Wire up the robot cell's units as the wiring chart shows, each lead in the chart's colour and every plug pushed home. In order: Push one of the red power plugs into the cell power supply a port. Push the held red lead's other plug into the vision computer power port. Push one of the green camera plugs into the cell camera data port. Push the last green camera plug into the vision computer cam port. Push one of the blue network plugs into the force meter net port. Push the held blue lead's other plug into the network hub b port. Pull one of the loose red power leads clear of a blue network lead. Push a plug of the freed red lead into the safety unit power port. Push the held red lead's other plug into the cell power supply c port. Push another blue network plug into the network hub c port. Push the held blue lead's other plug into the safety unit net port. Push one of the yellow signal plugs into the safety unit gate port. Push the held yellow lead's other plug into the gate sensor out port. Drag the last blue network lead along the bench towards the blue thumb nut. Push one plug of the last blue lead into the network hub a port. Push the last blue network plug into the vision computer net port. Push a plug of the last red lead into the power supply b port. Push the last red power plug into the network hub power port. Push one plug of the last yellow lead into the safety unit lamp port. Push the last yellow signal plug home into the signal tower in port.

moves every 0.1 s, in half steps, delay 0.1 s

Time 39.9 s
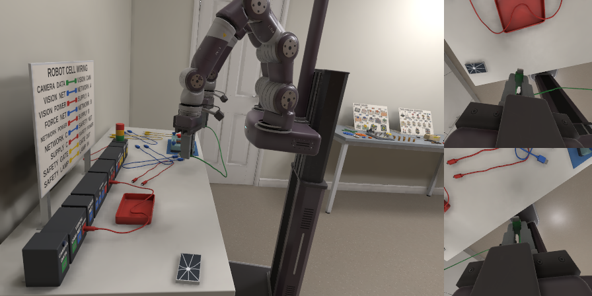C517 R488572560500600501528499596015e523456573 L480573457500600500528500596015e516459475

hold
hold
R501498501
hold
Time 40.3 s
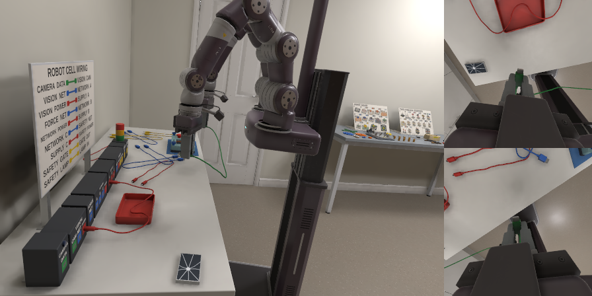C517 R488572559500600500528500596015e523456573 L480573457500600500528500596015e516459475

hold
R502498504
hold
hold
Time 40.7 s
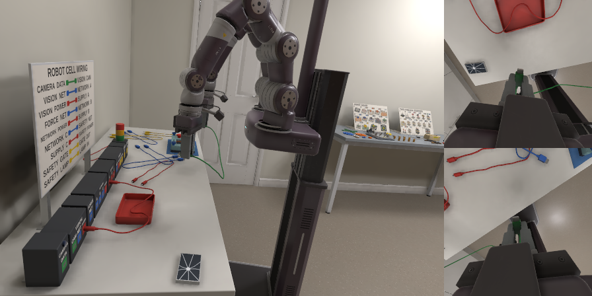C517 R488572560500600500528500596015e523456573 L480573457500600500528500596015e516459475

hold
hold
hold
hold
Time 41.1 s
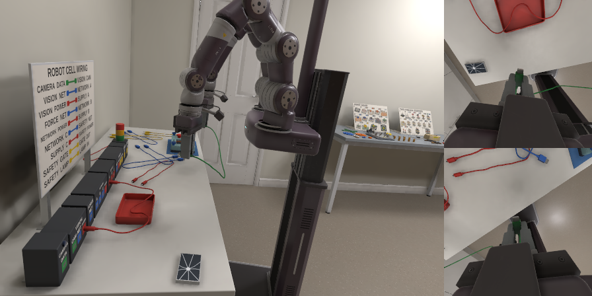C517 R488572560500600500528500596015e523456573 L480573457500600500528500596015e516459475

hold
B505504505
B513511513
B522518521
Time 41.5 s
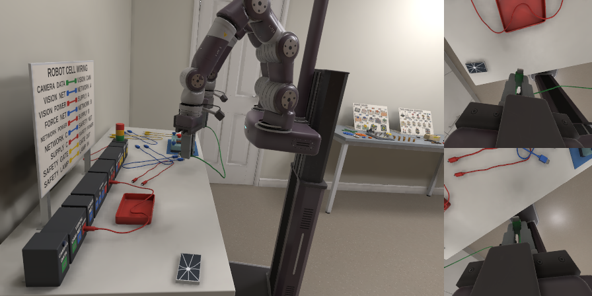C517 R486572557499600500526500597015e520456571 L480572455500600500527500596015e514458472

B530524528
B537530535
B542536541
B546540545
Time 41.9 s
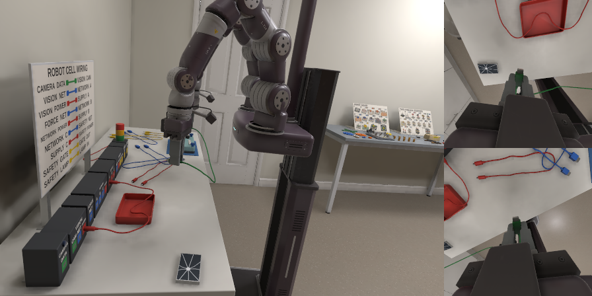C517 R467572537500600500516500599015e501456554 L472573434500600500517500599015e505459455

B549541547
B550543549
B549543549
B548541547
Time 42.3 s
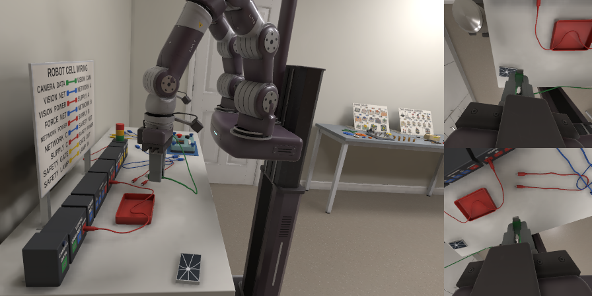C517 R446572504500600500502500600015e477456526 L466573403500600500502500600015e496459429

R504498501 B545537543
B540533538
B534528533
B527522526
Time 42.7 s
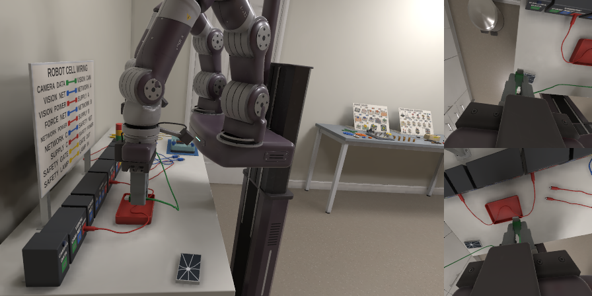C517 R433573475500600501490499599015e461456501 L464573377500600501490499600015e491458408

B519516518
B510509510
hold
hold
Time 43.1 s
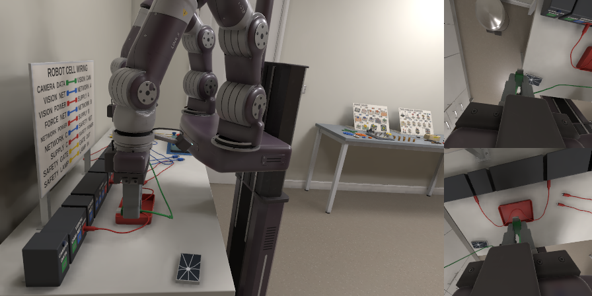C517 R430572466500600501486499599015e457456494 L465573370500600501487499599015e491458401

hold
hold
hold
hold
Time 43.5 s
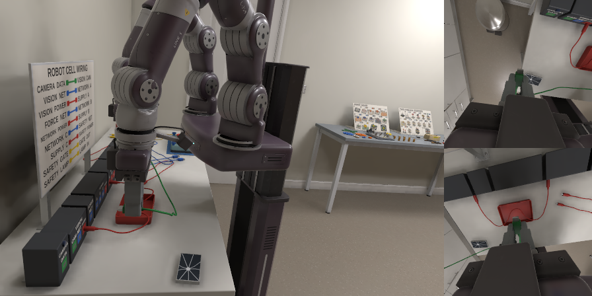C517 R430572467500600500486500599015e457456493 L465573370500600500487500599015e490459401

hold
hold
hold
hold
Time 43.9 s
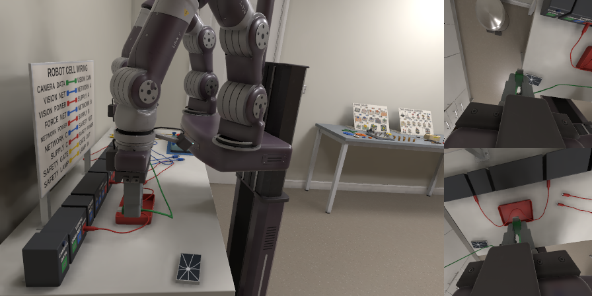C517 R430572467500600500486500599015e457456493 L465573370500600500487500599015e490458401

hold
hold
hold
hold
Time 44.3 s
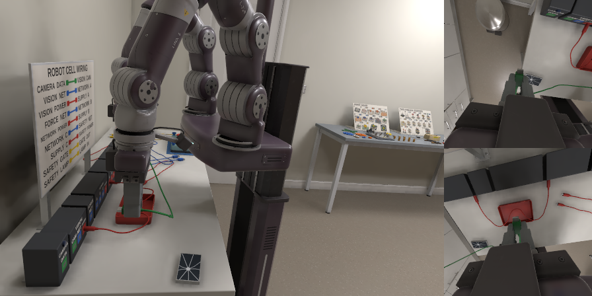C517 R430572467500600500486500599015e457456493 L465573370500600500487500599015e490459401

R504508493 L492512509
R506520479 L478530518
R508538459 L462554527
R512552443 L448572536
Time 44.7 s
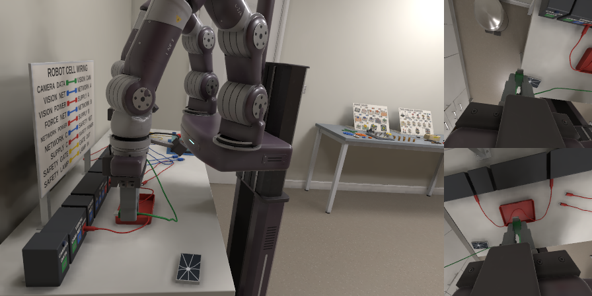C517 R431577462500600501486499599015e455460488 L460579373501600500487500599015e484463399

R514564431 L438586544
R515568424 L435590547
R516570423496500499500 L437590548
R518568424 L438586547
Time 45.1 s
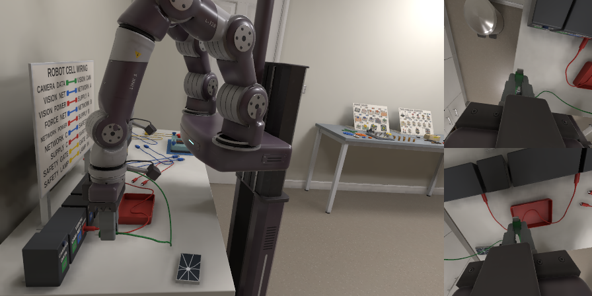C517 R434592446500600501486499599015e452473472 L446599383501600501487500599015e468478398

R518564430 L444580538497500503500
R517558437 L453572528
R514544453 L465560517
R509526470 L475548507
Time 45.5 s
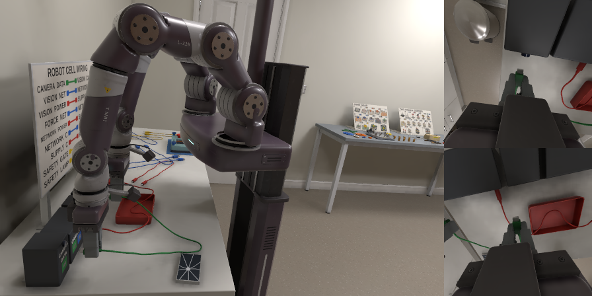C517 R437605432500600501486499599015e452486461 L436616388501600500486501599015e456492400

R504510487 L483532501
L492518500
L496508502
hold
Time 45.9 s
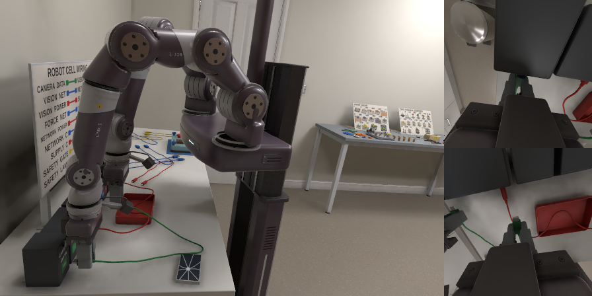C517 R437606430500600500486500599015e452487460 L433621388500600500487500599015e454498399

hold
hold
L497500500501498501500
L491500498
L487502496
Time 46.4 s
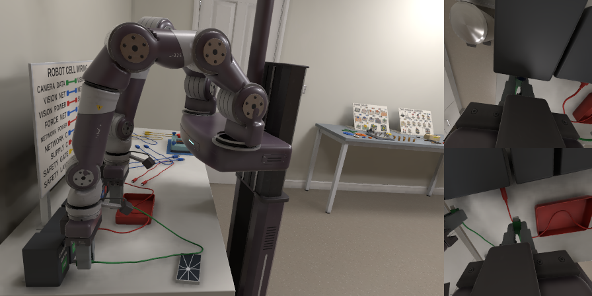C517 R437606430500600500486500599015e452487460 L432621388500600500486500599015e454499399

L486502498
L483500498
L484498499
L487498499
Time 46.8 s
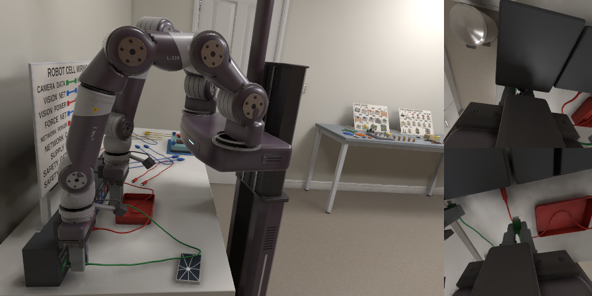C517 R437606430500600500486500599015e452487460 L429622387500600500486500599015e452500399

L489496500
hold
L492498500
R499500501
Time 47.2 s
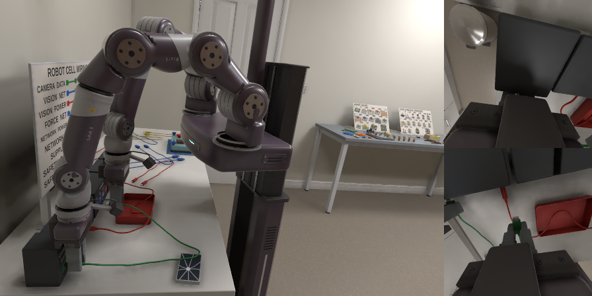C517 R438606430500600500486500599015e452487460 L428622387501600501486500599015e452501399

hold
hold
L490498499
L486498498
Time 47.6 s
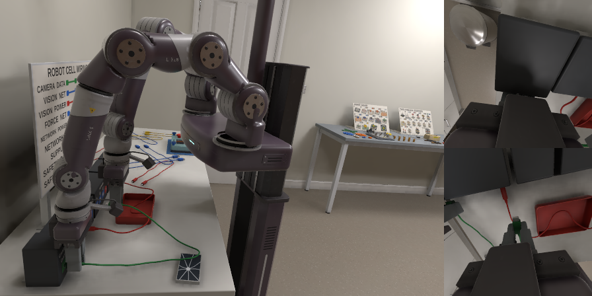C517 R437606430500600500486500599015e452488460 L428622387501600501486500599015e452501399

L482498499
L477498498
L476498497
L482498499
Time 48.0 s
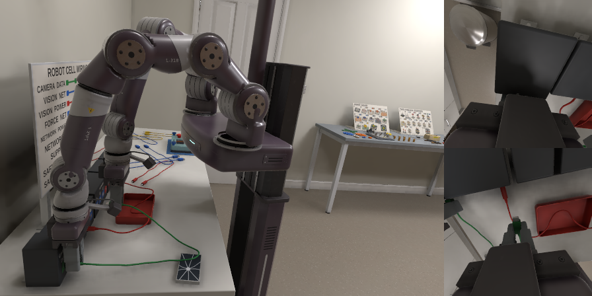C517 R438606430500600500486500599015e452488460 L427622387501600501486499599015e451501399

L486498498
L490498499
L497498500
L504498501
